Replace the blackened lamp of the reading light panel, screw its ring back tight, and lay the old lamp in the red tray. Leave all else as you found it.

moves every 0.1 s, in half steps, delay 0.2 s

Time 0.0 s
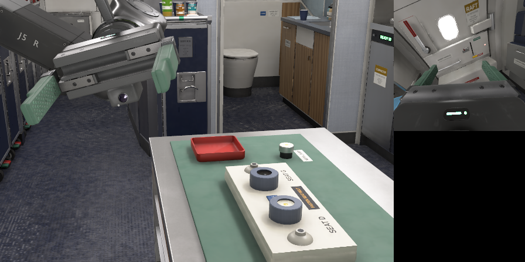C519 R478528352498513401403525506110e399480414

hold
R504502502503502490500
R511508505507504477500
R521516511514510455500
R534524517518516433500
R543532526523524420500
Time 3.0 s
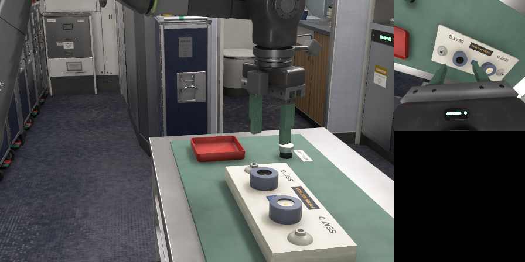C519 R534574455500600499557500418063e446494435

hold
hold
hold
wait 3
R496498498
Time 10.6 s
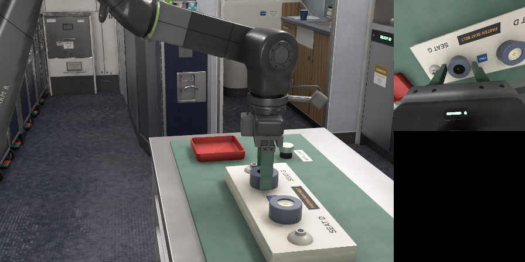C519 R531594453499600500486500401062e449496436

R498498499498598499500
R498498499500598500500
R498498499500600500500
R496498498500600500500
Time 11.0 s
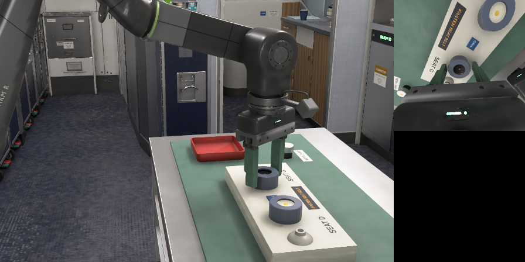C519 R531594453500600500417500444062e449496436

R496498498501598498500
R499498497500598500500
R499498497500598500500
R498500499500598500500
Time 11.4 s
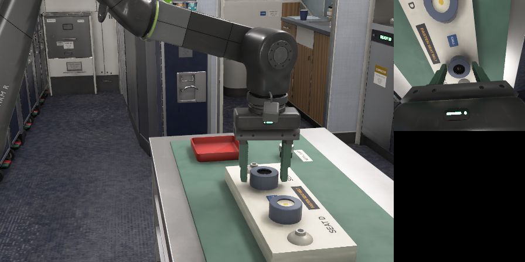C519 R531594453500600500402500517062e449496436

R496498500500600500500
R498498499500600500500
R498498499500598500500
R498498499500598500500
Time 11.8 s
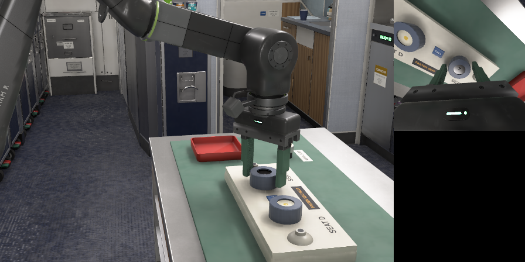C519 R531594453500600500441500581062e449496436

R498498499500598500500
R496498498500596500500
R496498498500580500500
R498498499501558498500
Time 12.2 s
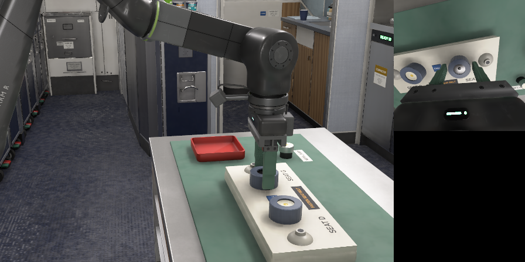C519 R532594453500600500512500599062e449496436

R498498499501532498500
R499498497500510500500
hold
R498498499500500500478
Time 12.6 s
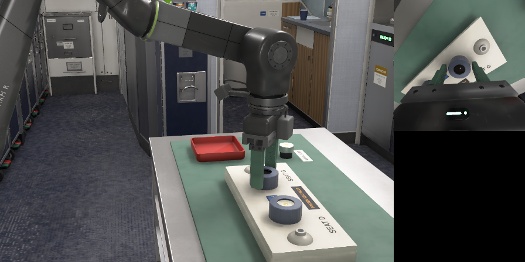C519 R531594453500600500547500588062e449496436

hold
R496498498
hold
hold
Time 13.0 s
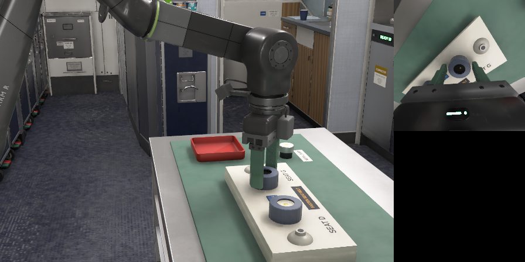C519 R531594453500600500547500588060e449496436

hold
R496498498500496500500
R496498498500476500500
R496498498500452500500
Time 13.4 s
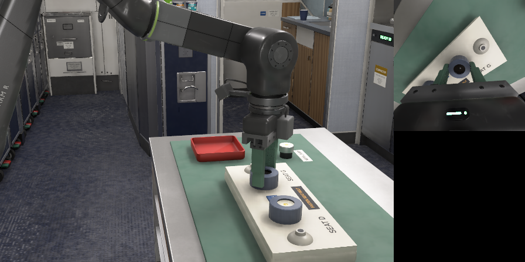C519 R531594453500600500546500589049e449496436

R496498498500428500500
R496498498500412500500
R496498498500404500500
R496498498500402500500
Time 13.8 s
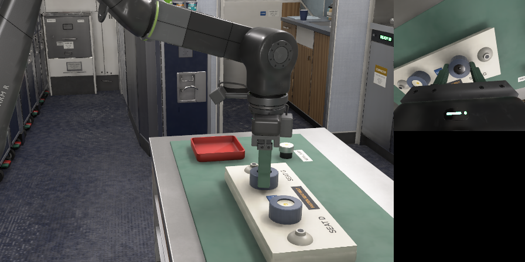C519 R531593453500600500497500600049e449496436

R496498498500402500500
R496498498500400500500
R496498498500400500500
R496498498500402500500
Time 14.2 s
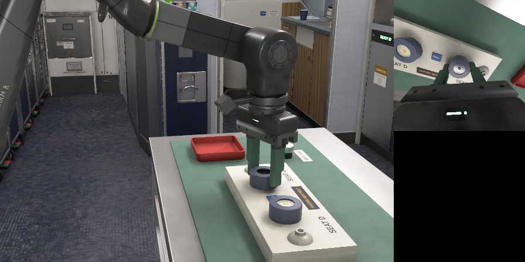C519 R531593453500600500430500571049e449496436

R496498498500402500500
R496498498500402500500
R496498498500402500500
R496498498500400500500
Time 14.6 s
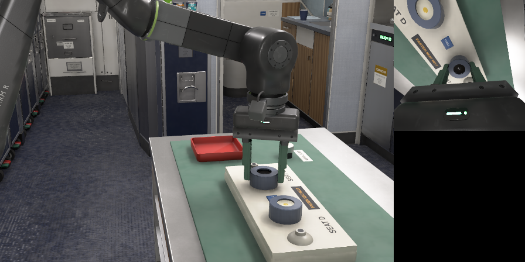C519 R531593453500600500400500504049e449496436

R496498498500400500500
R496498498500402500500
R496496498500402500500
R496496498500402500500
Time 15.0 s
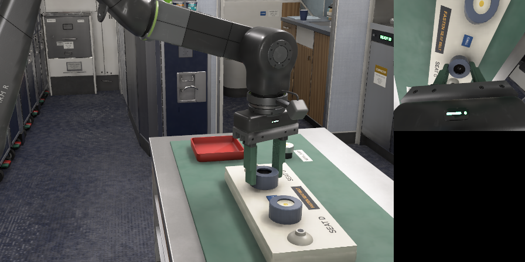C519 R531593453500600500419500442049e449496435

R496496498500402500500
R496496498500404500500
R496496498500416500500
R496496498500432500500
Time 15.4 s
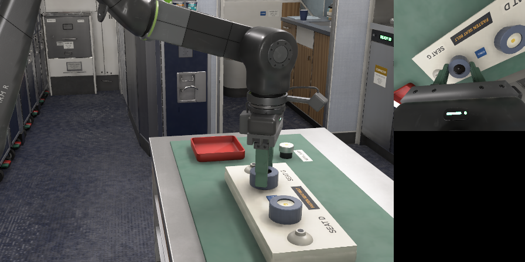C519 R531593453500600500489500401049e449496435

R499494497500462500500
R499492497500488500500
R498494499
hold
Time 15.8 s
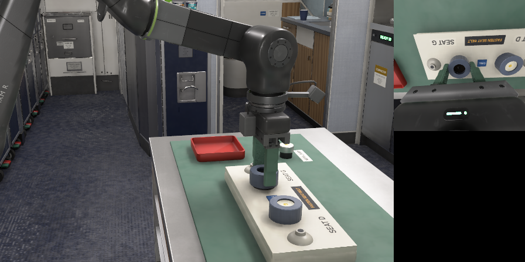C519 R531593453500600500520500402049e449496435

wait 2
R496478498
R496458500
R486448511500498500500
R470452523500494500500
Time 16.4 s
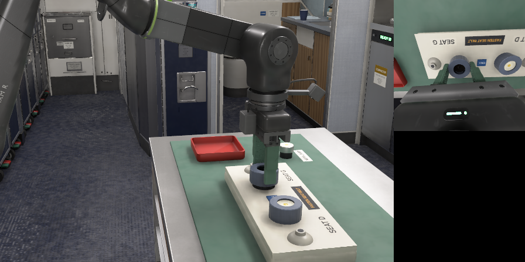C519 R531589453500600500521500402050e447495435

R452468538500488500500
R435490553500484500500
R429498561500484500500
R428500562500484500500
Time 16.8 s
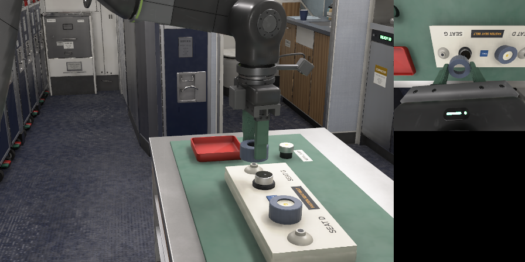C519 R524581460500600500527500404050e438491436

R427504562502484501500
R430512559502484501500
R443538547502486501500
R458564535500490500500
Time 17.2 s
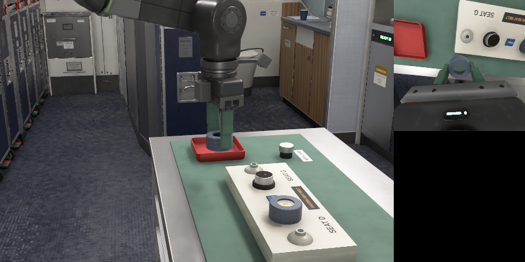C519 R508582474500600500539500408049e429488438

R478572518
R493564505
R499546497502500501500
R499528497502500501513
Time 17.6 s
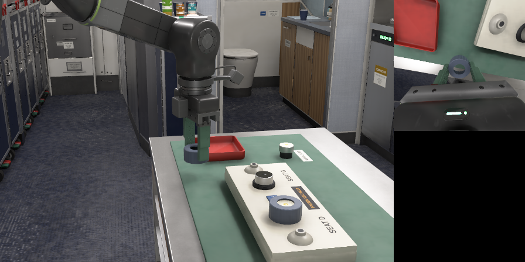C519 R500596481500600499544499410049e431490443

R497512496
hold
hold
hold
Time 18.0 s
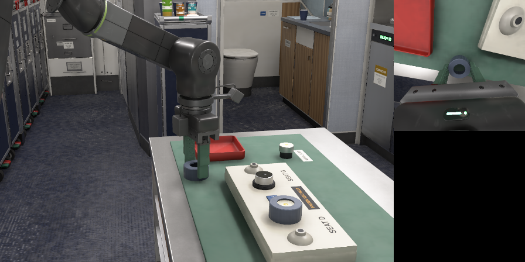C519 R500602480500600500544500410062e433491444

hold
R499476497
R501454498
R506430492500502496500
R513418487501506489497
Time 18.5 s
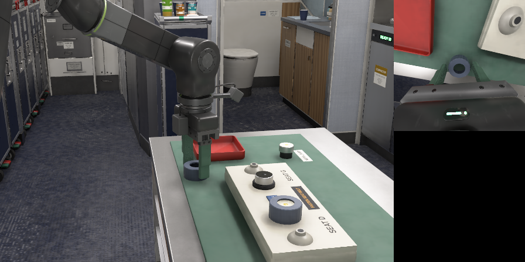C519 R501598480500600500544500410062e431490442

R525428477505512480500
R535452466506516474500
R539472462505518471500
R541486463505520471497
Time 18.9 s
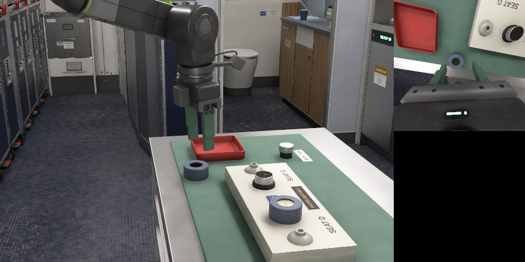C519 R505583477511599502538498408059e424486435

R540496464505520471500
R540498464505518469500
R539498462505518469500
R539498462505518471496
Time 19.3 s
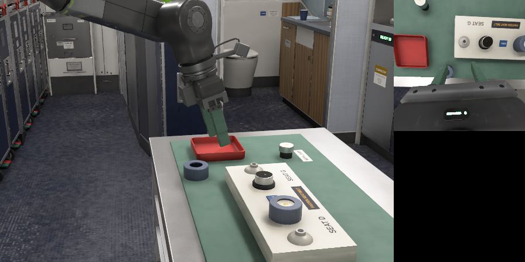C519 R514580469533595503523495403056e420484431

R540498464505518471500
R540500464505518471500
R534500468506516474500
R530500472505512478500
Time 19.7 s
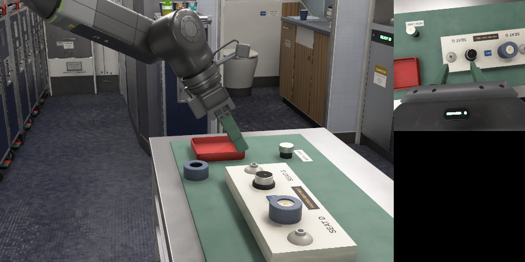C519 R522580462551586501510495401052e420484429

R525500477504512479500
R524504479503512481497
R519512480503508486500
R514518485504506488500
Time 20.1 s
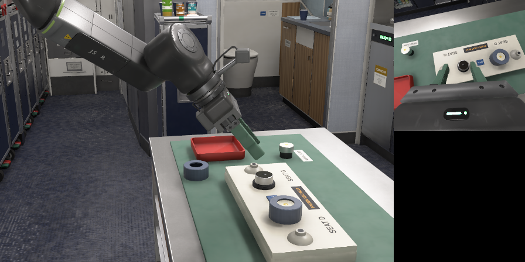C519 R530581455566575497497498400052e423485428

R506512492
hold
hold
hold
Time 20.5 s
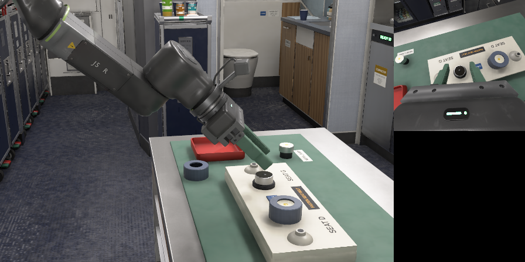C519 R533584453571571496494500400049e426485428

hold
R500514500
R502530501
R500536500
R498532499
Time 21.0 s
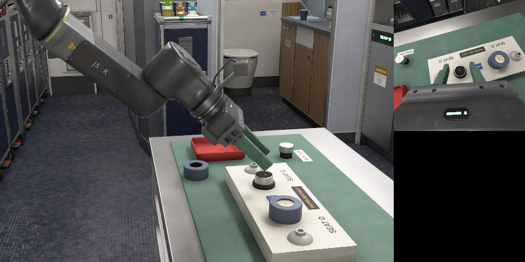C519 R533586453571571496494500400049e429486429

R498520499
hold
hold
R498498499500500500472
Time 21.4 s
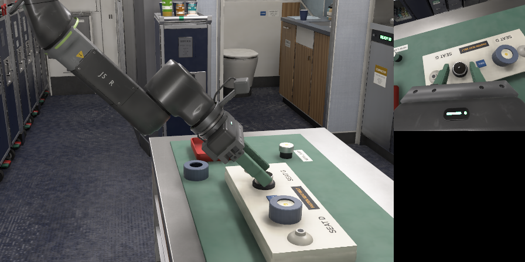C519 R533592453571571496494500400049e432487430

hold
hold
hold
hold
hold
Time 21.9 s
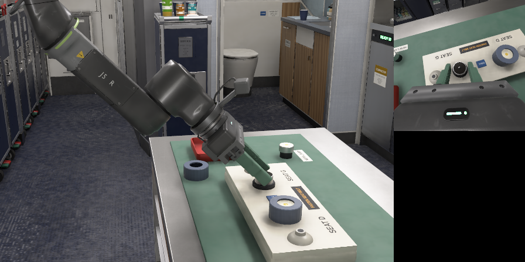C519 R533592453571571495494500400031e432487430

R498496499
R500488500
R500480500
R498480499
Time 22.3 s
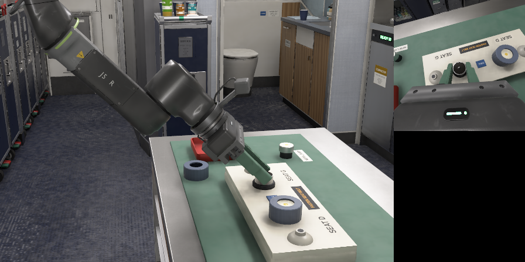C519 R533591453571571495494500400031e431487430

R498482499
hold
R498496499
hold
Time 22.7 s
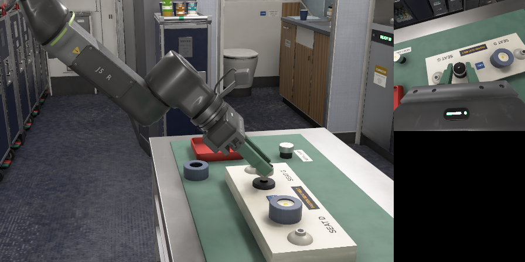C519 R533587453571571496494500400031e429486429

hold
hold
hold
R501498498
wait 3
R496478504
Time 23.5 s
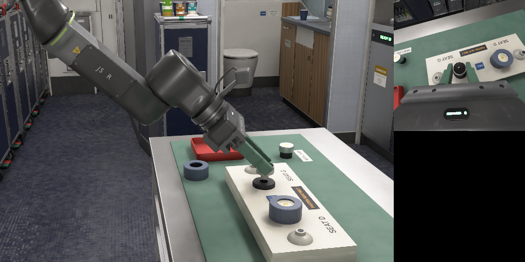C519 R533587453571571496494500400031e429486429

R492458516500496500500
R480462548500490500500
R471478580500484500500
R467488597500480500500
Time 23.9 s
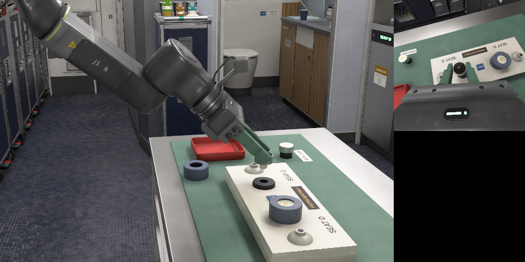C519 R531581458571571498497500400031e424485429

R463496600500478500500
R462500602501478498500
R463500605503478499500
R463498605502478501500
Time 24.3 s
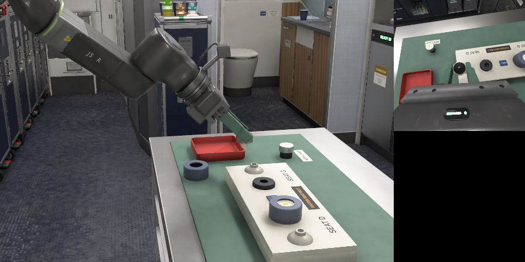C519 R524580480571570509513499401031e422485434

R462502602500478500500
R464514598500478500500
R469528588500480500500
R480536557502488501500
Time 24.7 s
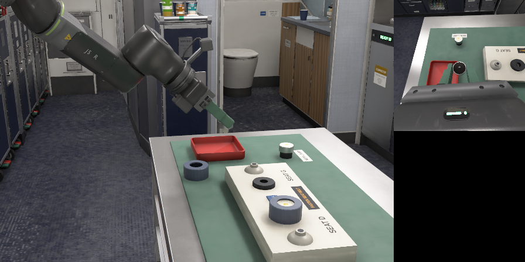C519 R516581504568570520529499404031e422487442

R489538526502494501500
R495524506
hold
hold
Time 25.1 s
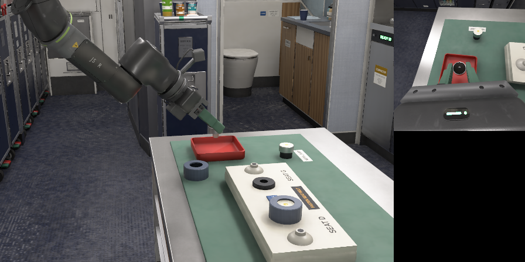C519 R513589512567570525535500406031e425489447

hold
R502510496
R502520496
R501528498
R499530497
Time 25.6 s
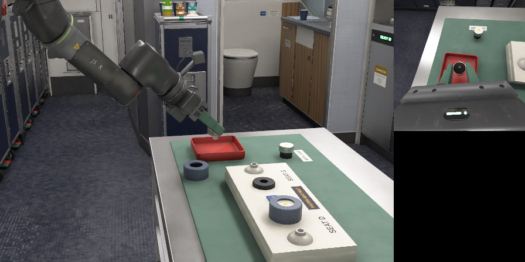C519 R513590512567570525535500406031e426490448

R499524497
R499516497500500500519
hold
hold
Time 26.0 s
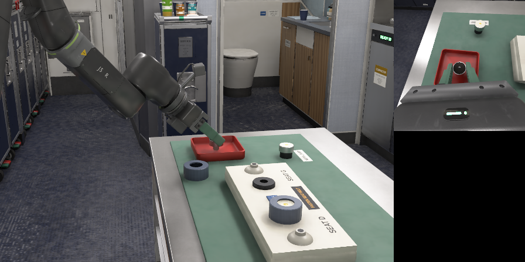C519 R513596512567570525535500406031e430492450

hold
hold
R498500499
hold
hold
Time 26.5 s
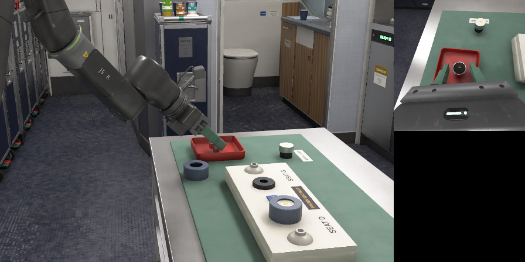C519 R513597512567570525535500406050e430492450

hold
R501476498
R504454497
R523444494501502498500
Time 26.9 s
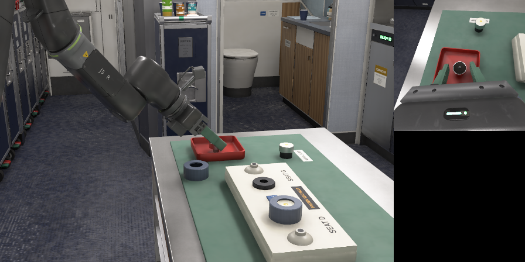C519 R514595512567570525535500406050e429492450

R548446493501506498500
R575466489501510498500
R592488486501512498500
R598496484501512498500
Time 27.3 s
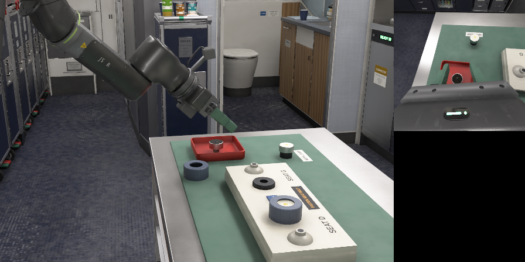C519 R524585511568570522531500405050e429491449

R595498485499512497500
R585500487499510497500
R571506489501510498500
R550516489
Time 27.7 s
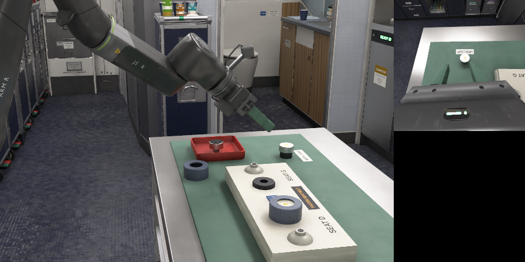C519 R545585508570569516523500403050e440497453

R530522493501504498500
R513514497
hold
R498496499
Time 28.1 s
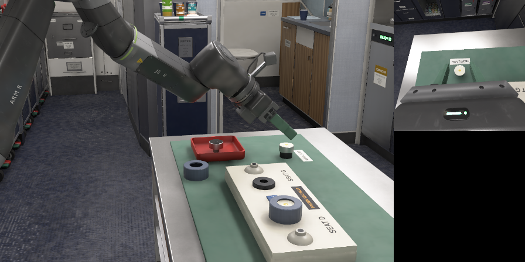C519 R553590506571569514519500402050e446502455

hold
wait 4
R496496498
hold
R496498498
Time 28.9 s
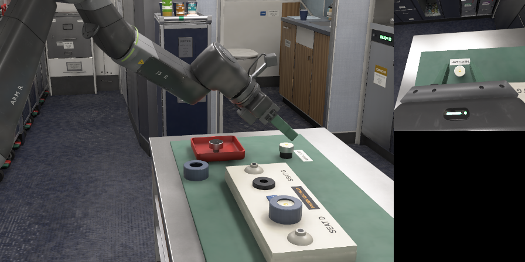C519 R553589507571569514519500402050e446502455

hold
hold
R498514499
R500530500
R500536500
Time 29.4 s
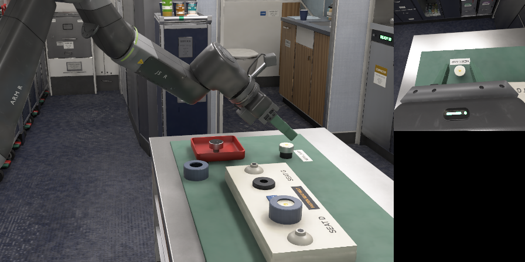C519 R553589507571569514519500402050e446502455

R498532499
R498516499
hold
hold
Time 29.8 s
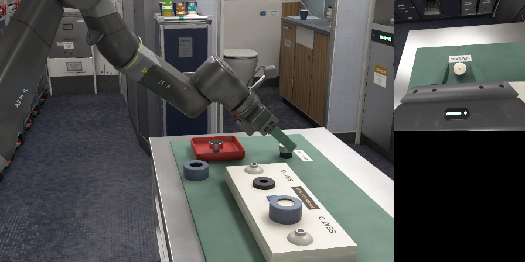C519 R553597507571569514519500402050e450505457

R499498497500500500471
hold
hold
R496498498
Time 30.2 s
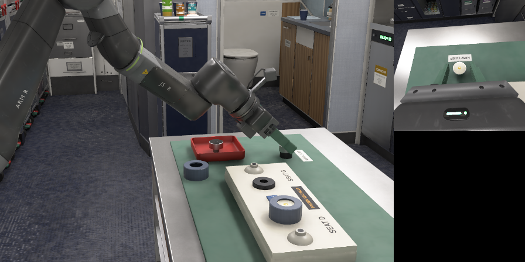C519 R553597507571569514519500402050e450505457

hold
hold
hold
hold
R498482499
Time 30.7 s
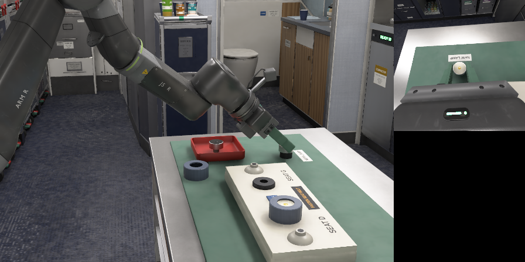C519 R553597507571569514519500402030e450504457

R499464497
R495442493
R493428483501502498500
R482434455500506500500
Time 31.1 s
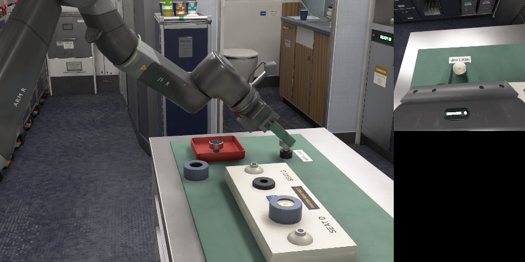C519 R553592506571569514519500402030e448503456

R473448428500510500500
R466470411498512499500
R464490403498514499500
R463498401500514500500
